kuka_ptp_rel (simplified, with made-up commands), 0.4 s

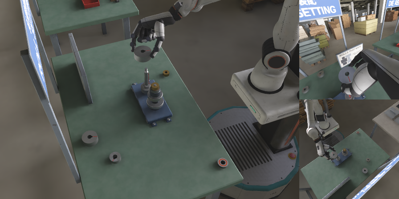R joints 33 -5 120 54 31 -27, 625 -176 248, 50 48 -72, 70 -72 0, 45, tips 21 21 177, 21 112 178, 9 64 88, -15 61 79, -31 60 72. Torso joints 437. Base. Camera 934 808 1111, -21 -62 -76, -94 34 -2

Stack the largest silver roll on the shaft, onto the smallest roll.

PTP_REL {A1 1.16, A2 3.44, A3 1.07, A4 5.85, A5 7.51, A6 -16.27}
GRIP(30.1)
